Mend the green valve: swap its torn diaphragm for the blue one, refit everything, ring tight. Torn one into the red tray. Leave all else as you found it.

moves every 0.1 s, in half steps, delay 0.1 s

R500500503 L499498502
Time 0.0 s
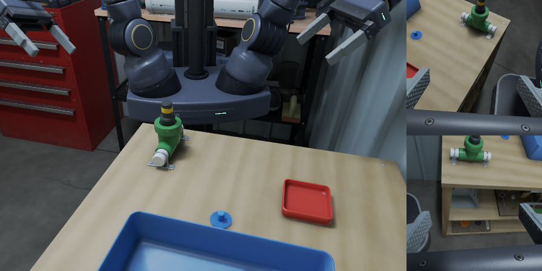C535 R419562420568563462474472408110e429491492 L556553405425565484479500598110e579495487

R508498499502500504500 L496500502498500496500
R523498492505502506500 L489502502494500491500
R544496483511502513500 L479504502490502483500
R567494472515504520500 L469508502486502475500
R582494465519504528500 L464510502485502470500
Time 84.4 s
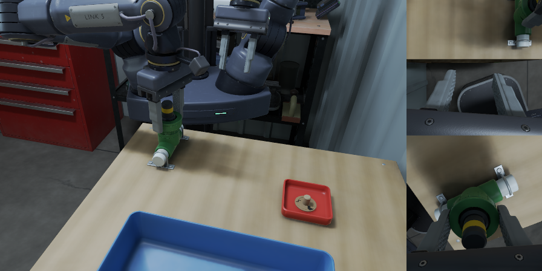C535 R483590392500600500446500416056e409542416 L518569415488593464405500532046e576493492

R500508503
hold
hold
R502504501500524500500
R502504501500552500500e499492504
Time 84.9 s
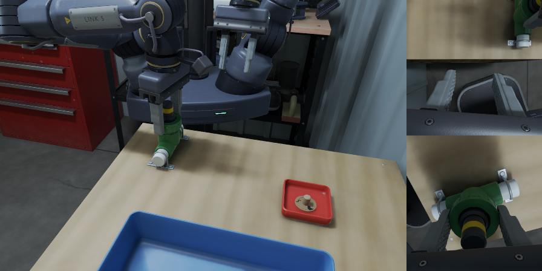C535 R483591392500600500453500412056e409543415 L518569415488593464405500532046e576493492

R502504501500580500500
R502504501500598500500e500476510
R502504501500606500500
R502504501500608500500e503472512
R502504501500608500500
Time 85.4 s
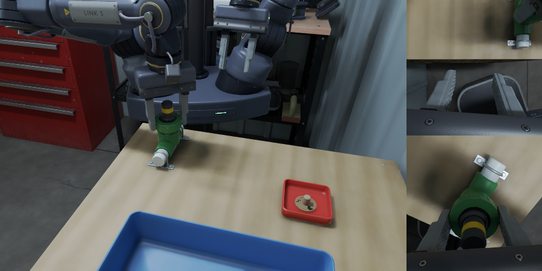C535 R483591392500600500403500474056e409537418 L518569415488593464405500532046e576493491

R502504501500608500500
R502504501500608500500e507472515
R502504501500608500500
R502504501500606500500
R502504501500606500500e510472514
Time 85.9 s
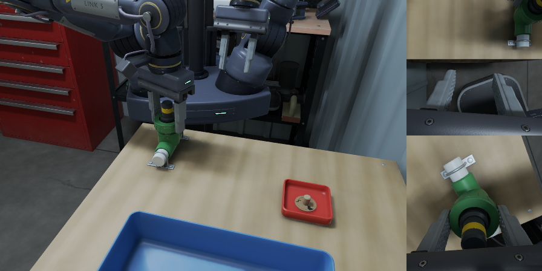C535 R483591392500600500426500567056e411528422 L518569415488593464405500532046e576493491

R502504501500608500500
R502504501500608500500
R502504501500610500500e514474515
R502504501500608500500
R502504501500606500500
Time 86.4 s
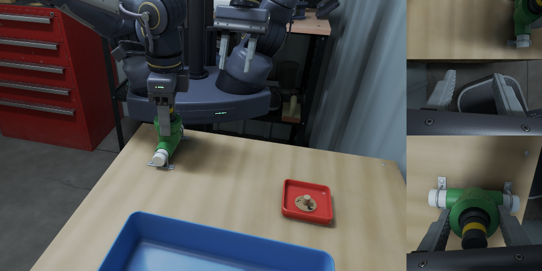C535 R483591392500600500516500599056e414520427 L518569415488593464405500532046e576493491

R502504501500610500500e516476516
R502504501500606500500
R502504501500606500500
R502504501500608500500e515480513
R502504501500610500500
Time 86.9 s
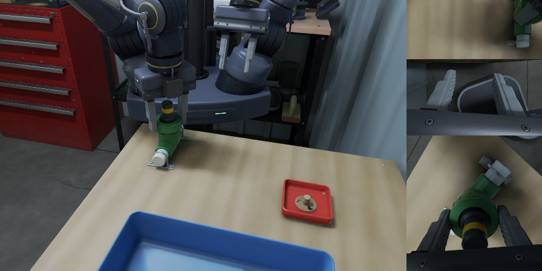C535 R483591392500600500592500540056e419513432 L518569415488593464405500532046e576493491

R502504501500610500500
R502504501498610499500
R502504501498608499500e516484512
R502504501500608500500
R502504501500610500500
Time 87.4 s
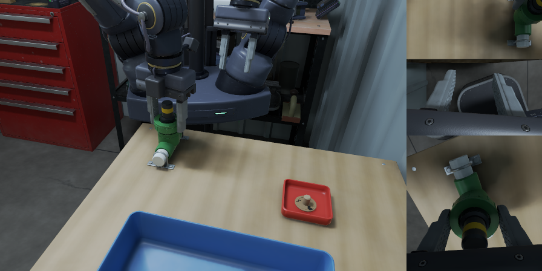C535 R483591392500600500583500444056e423508436 L518569415488593464405500532046e576493491

R502504501498608499500
R502504501498608499500e515488510
R502504501500608500500
R502504501498608499500
R502504501498606499500
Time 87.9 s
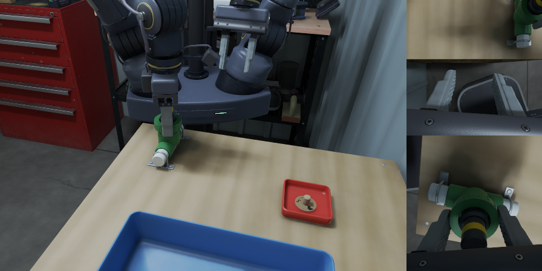C535 R483592392500600500498500400056e428504439 L518569415488593464405500532046e576493491

R502504501500586500500
R502504501498562499500e506498502
R502504501498534499500
R502504501500514500500
hold
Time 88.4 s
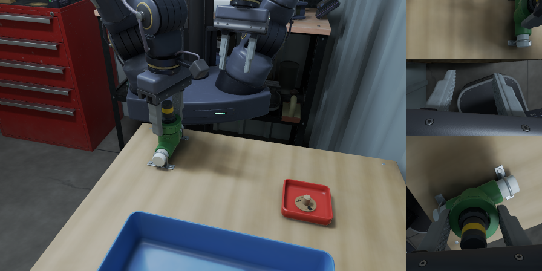C535 R483592392500600500444500417056e431502441 L518569415488593464405500532046e576493491

hold
R502504501498500499514
hold
R502504501500502500500
hold
R500498503500496500500
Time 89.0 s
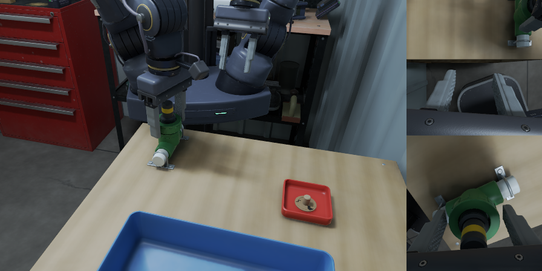C535 R483592392500600500443500418070e431502441 L518569415488593464405500532046e576493491

R500498503500476500500
R499498502500452500500
R499498502498424499500
R499500502498404499500
R500500503500398500500e483514486
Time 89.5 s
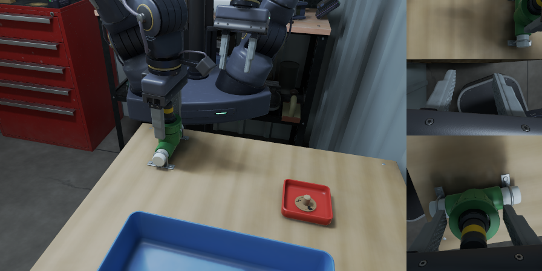C535 R483592392500600500475500403070e430503440 L518569415488593464405500532046e576493492

R500498503499394502500
R500498500500396500500
R499498502500394500500e480518483
R499500502500398500500
R500500503500396500500
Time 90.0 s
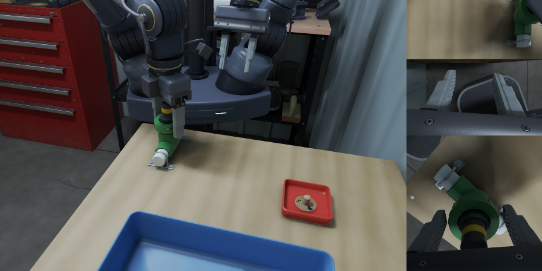C535 R483592392500600500567500426070e425506437 L518569415488593464405500532046e576493492

R502500501500394500500
R500498500500396500500e481522482
R499498502500394500500
R499500502499394502500
R500500503499396502500e483524483
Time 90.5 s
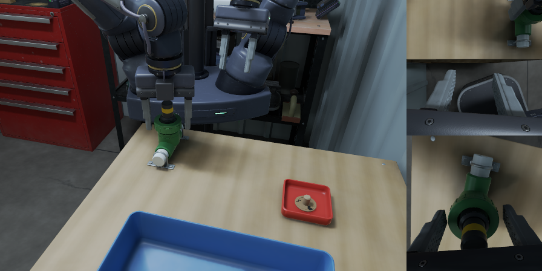C535 R483592392500600500599500515070e420511433 L518569415488593464405500532046e576493492

R500498503500394500500
R500498503500394500500
R502498501500396500500e484526481
R500500503500398500500
R499500502500396500500
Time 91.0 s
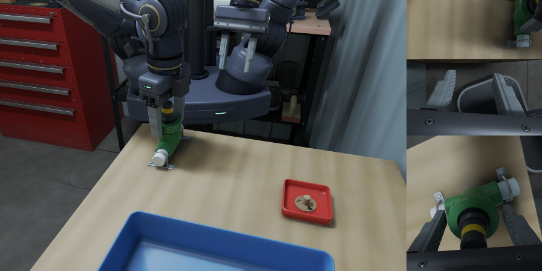C535 R483592392500600500541500591070e416518429 L518569415488593464405500532046e576493492

R499500502500394500500e487532481
R502500501500394500500
R502498501500396500500e488532482
R499498502499398502500
R499500502497394500500e488534482
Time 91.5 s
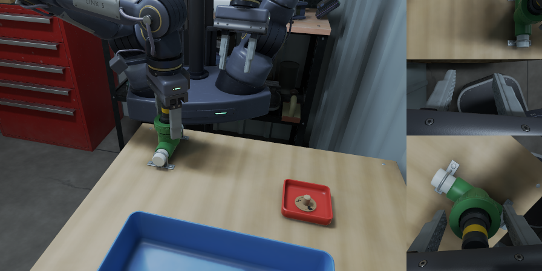C535 R483592392500600500447500585070e412526424 L518569415488593464405500532046e576493492

R500500503500394500500
R500498503500394500500
R500498503500394500500e494534484
R500500503500396500500
R500500500500394500500e496536482
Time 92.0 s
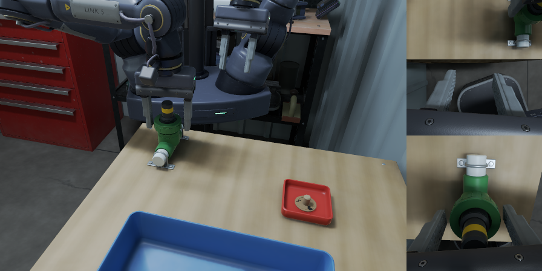C535 R483592392500600500400500492070e409536419 L518569415488593464405500532046e576493492

R500498500500394500500
R500500503500400500500e499530487
R500500503500416500500
R500498503500442500500 L500498503
R499498502500470500500
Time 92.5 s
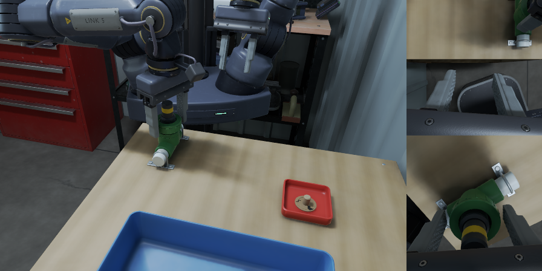C535 R483592392500600500439500421070e409542416 L518570415488593464405500532046e576493492

R499498502500490500500
hold
hold
R500500503497502500460
R500500503497500500460
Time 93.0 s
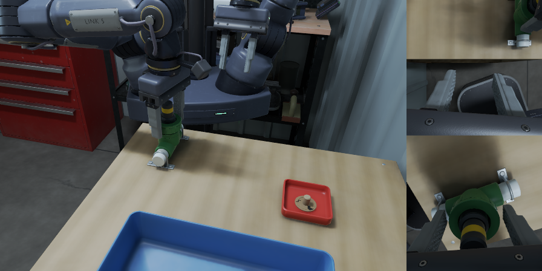C535 R483592392500600500450500413070e409543415 L518569416488593464405500532046e576493492

R500498503500500500460
R502498501500500500460
R500498503500500500490
R500498503501500498490
R500498503500504500490
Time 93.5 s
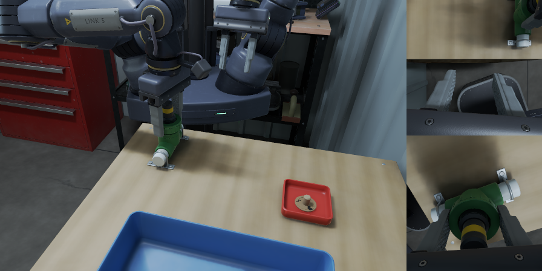C535 R483592392500600500450500413057e409543416 L518569416488593464405500532046e576493492

R500498503500524500500e501500498
R500498503501550498500
R500498503500576500500
R500498503500596500500e502474511
R500498503501602498500
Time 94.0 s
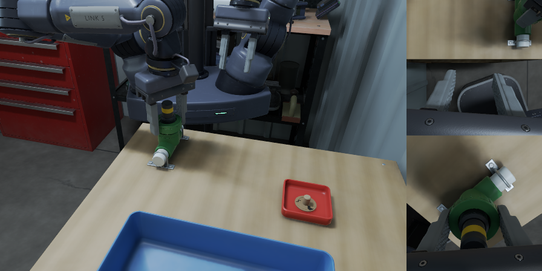C535 R483592392500600499418500443057e409540417 L518569416488593464405500532046e576493492

R500498503501606498500
R500498503501604498500e505472513
R500498503501604498500
R500498503500606497500e507472515
R502498504498606499500
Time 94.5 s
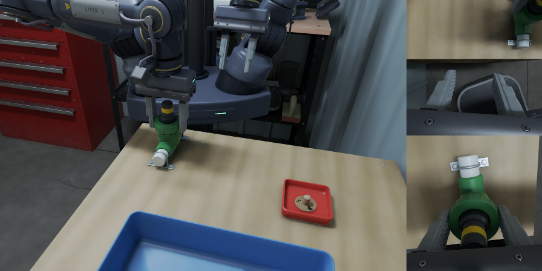C535 R482593392500600500407500537057e410532421 L518569416488593464405500532046e576493492

R503498502498606499500e508472516
R503498502498602499500
R503498502498604499500
R502498501498606499500e510472517
R502498501498606499500
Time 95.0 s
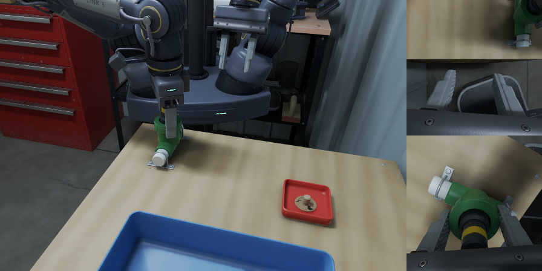C535 R482593392499600500480500598057e413523425 L518569416488593464405500532046e576493492

R502498501498606499500
R502498501498604499500e513474517
R502498501498604499500
R502498501497604500500
R502498501497606500500e517476514
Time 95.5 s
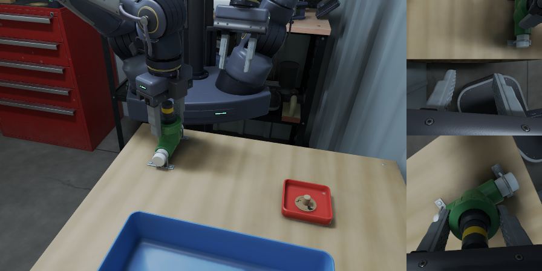C535 R482593392500600500571500570057e417516430 L518569416488593464405500532046e576493492

R502498501499608502500
R502498501500606500500
R502498501499606502500
R502498501499604502500e518484513
R502498501500606500500
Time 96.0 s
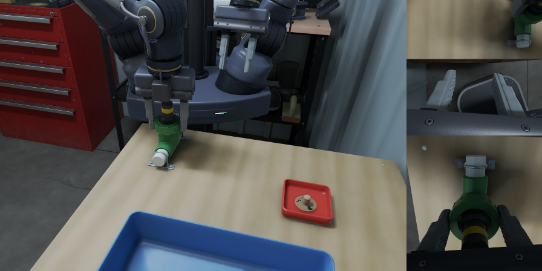C535 R483593392500600500597500477057e421510434 L518569416488593464405500532046e576493492

R502498501500604500500
R502498501500606500500
R502498501500604500500e516488509
R502498501500604500500
R500498503500606500500
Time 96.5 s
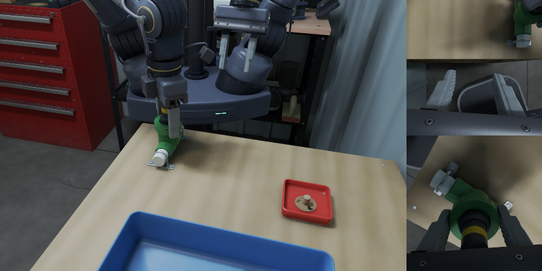C535 R483593392500600500525500403057e427505438 L518569416488593464405500532046e576493492

R500498503500606500500
R500498503500600500500e514490508
R500498503500580500500
R500498503500562500500
R500498503500534500500
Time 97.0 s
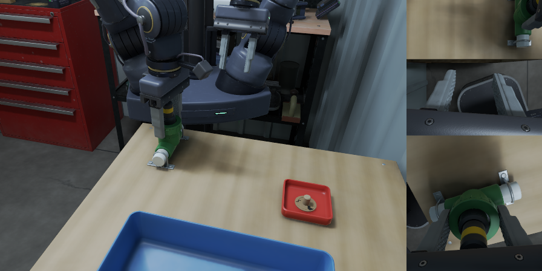C535 R483593392500600500450500413057e430502441 L518569415488593464405500532046e576493492

hold
hold
R500498503500500500513
hold
hold
hold
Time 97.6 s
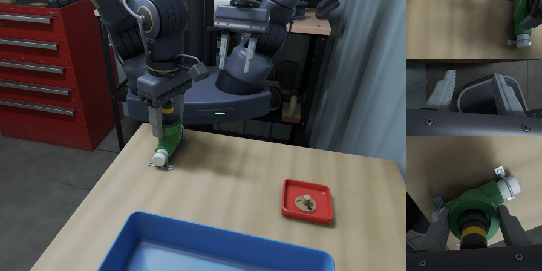C535 R483593392500600500442500418058e431502441 L518569416488593464405500532046e576493492

hold
hold
R500498500500496500500
R500498500500474500500
R499500502500450500500
R499500502500424500500
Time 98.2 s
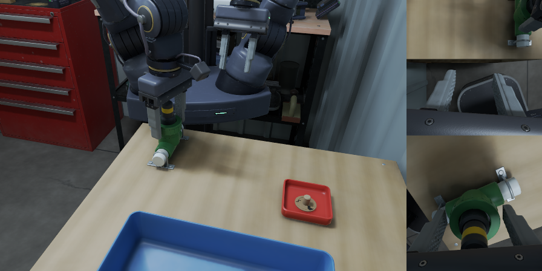C535 R483593392500600500449500414070e431502441 L518569416488593464405500532046e576493492

R499498502500406500500
R500498503500398500500
R500498503500394500500
R499500502500396500500
R499500502500394500500e480518486
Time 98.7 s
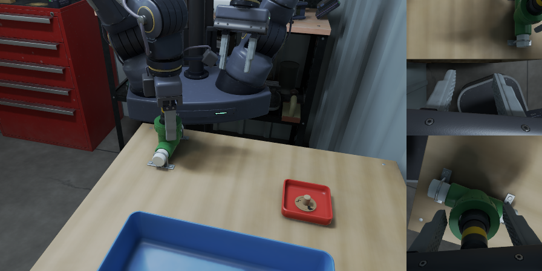C535 R483593392500600500532500405070e428504439 L518569416488593464405500532046e576493492

R500500503500394500500
R499498502500394500500
R500498500500396500500e482518484
R499498502500396500500
R500500503500396500500
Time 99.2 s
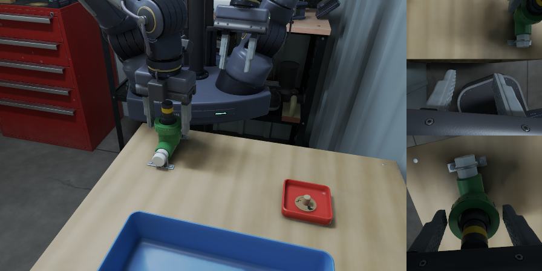C535 R483593392500600500597500475070e423509435 L518569416488593464405500532046e576493492

R500500503499396502500e481522482
R502500501499394502500
R499498502500394500500
R499498502500394500500
R499498502500396500500e481528482
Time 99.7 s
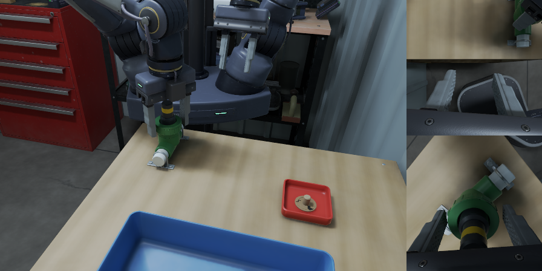C535 R483593392500600500566500575070e417515430 L518569416488593464405500532046e576493492

R500500503500396500500
R500500500500396500500
R502498501500394500500e487530481
R500498503500394500500
R499500502499394502500
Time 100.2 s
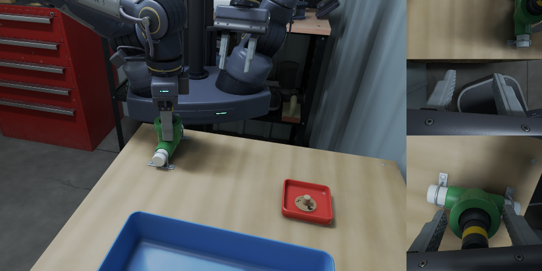C535 R483593392500600500484500599070e414521426 L518569416488593464405500532046e577493492

R500500503499398502500e488532482
R500498503500396500500
R499498502500394500500
R499500502500394500500e490534483
R500500503500396500500
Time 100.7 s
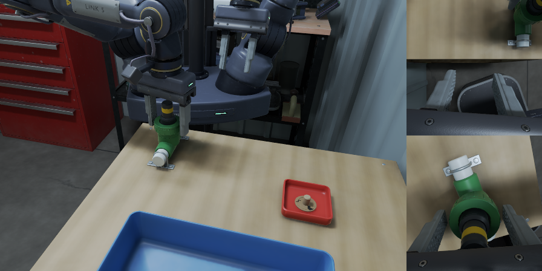C535 R483593392500600500408500539070e411529422 L518569416488593464405500532046e576493492

R502500501500396500500
R502498501500396500500e496534482
R500498503500396500500
R499500502500400500500
R499500502500418500500e498526489
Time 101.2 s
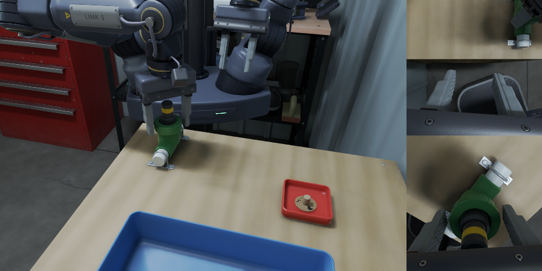C535 R483593392500600500417500444070e409538417 L518569416488593464405500532046e576493492

R500498503500442500500
R500498503500470500500
R502498501498490499500
hold
hold
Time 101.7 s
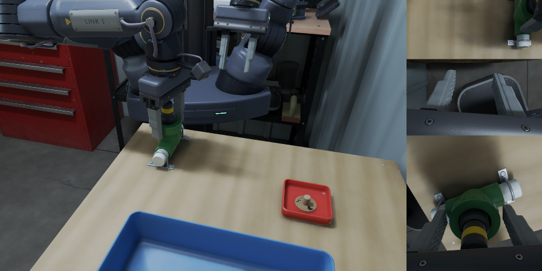C535 R483593392501600500451500413070e409542416 L518569416488593464405500532046e577493492

R499500502500502500460
R499500502500500500460
R500498503500500500460
R500498503
R500498503499500502460
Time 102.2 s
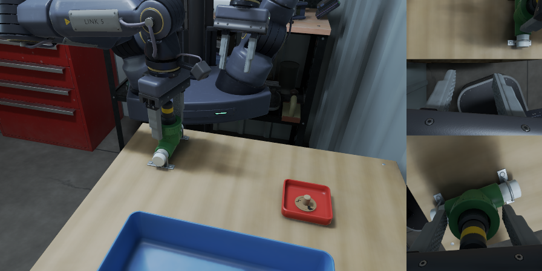C535 R483593392501600500451500413062e409542416 L518569416488593464405500532046e576493492

R500498503500500500490
R500498503500504500490
R500500503500524500490
R500500503500548500500e502490504
R500500503500574500500
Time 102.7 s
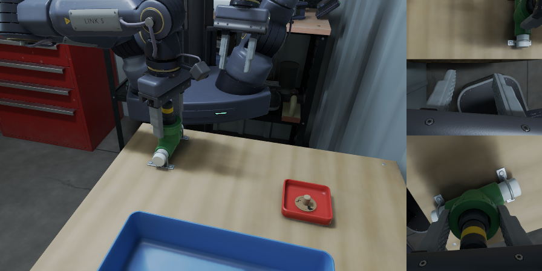C535 R483593392501600500444500417057e409541416 L518569416488593464405500532046e576493492

R500500503500594500500e503476510
R500500503500604500500
R500500503500604500500
R500500503500604500500e508472513
R500500503500604500500
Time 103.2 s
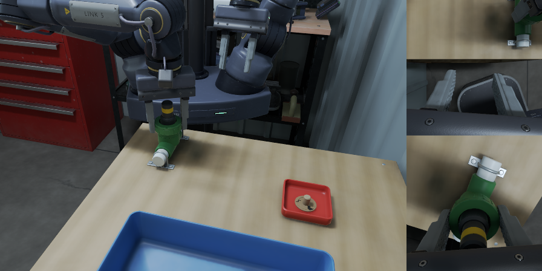C535 R483593392500600500400500497057e410533420 L518569416488593464405500532046e576493492

R500500503500606500500e508472513
R500500503500604500500
R500500503500604500500
R500500503500604500500e511474515
R500500503500604500500
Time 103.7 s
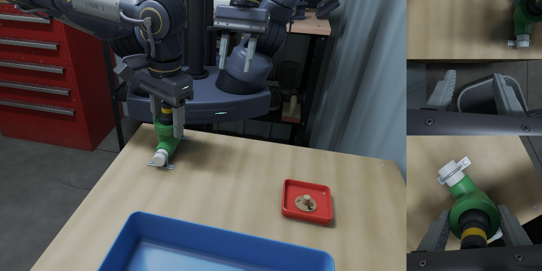C535 R482593392500600500435500576057e412525424 L518569416488593464405500532046e576493492

R502500501500604500500
R502500501498604499500e512474514
R502500501498606499500
R502500501498604499500
R502500501498604499500e514478515
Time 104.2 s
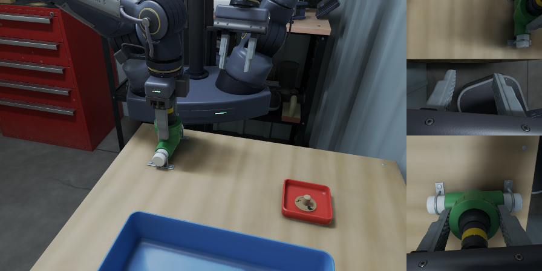C535 R482593392500600500528500596057e416518428 L518569416488593464405500532046e576493492

R502500501498604499500
R502500501498604499500
R502500501500604500500
R502500501500604500500e516482512
R502500501500604500500
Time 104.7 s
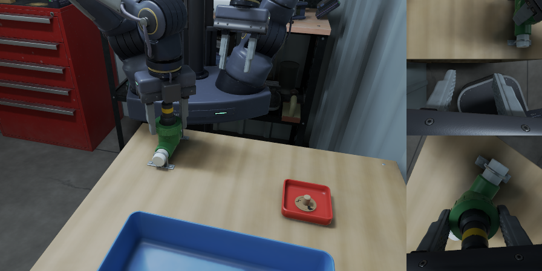C535 R483594392500600500595500530057e420511433 L518569416488593464405500532046e576493492

R502500501500602500500
R502500501500604500500e516486512
R502500501500604500500
R500500500500604500500
R500500500500606500500
